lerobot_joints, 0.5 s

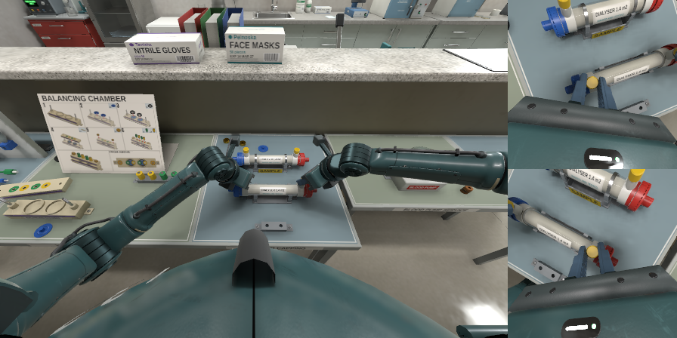R joints 80 53 -105 110 58 -43 -149, 486 -163 102, 41 32 -85, 63 -78 2, 20. L joints 35 21 -51 106 28 -81 -155, 488 34 102, 46 -28 -84, -52 -86 0, 20. Torso joints 428. Base. Head 0 48. Camera 103 0 574, 67 0 -74, 0 -100 0
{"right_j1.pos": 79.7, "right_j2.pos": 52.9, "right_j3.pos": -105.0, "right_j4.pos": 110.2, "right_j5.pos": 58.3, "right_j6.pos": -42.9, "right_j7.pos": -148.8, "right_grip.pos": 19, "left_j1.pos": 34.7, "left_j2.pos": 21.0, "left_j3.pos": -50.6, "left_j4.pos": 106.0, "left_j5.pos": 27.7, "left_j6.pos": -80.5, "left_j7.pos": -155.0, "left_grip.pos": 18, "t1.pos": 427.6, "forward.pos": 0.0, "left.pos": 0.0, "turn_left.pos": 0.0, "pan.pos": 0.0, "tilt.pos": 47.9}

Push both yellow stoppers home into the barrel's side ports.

{"right_j1.pos": 79.6, "right_j2.pos": 52.3, "right_j3.pos": -105.5, "right_j4.pos": 109.4, "right_j5.pos": 59.3, "right_j6.pos": -43.4, "right_j7.pos": -149.4, "right_grip.pos": 0, "left_j1.pos": 35.0, "left_j2.pos": 20.7, "left_j3.pos": -51.0, "left_j4.pos": 104.7, "left_j5.pos": 28.7, "left_j6.pos": -81.3, "left_j7.pos": -155.2, "left_grip.pos": 0, "t1.pos": 425.6, "forward.pos": 0.0, "left.pos": 0.1, "turn_left.pos": 0.0, "pan.pos": -0.1, "tilt.pos": 47.9}
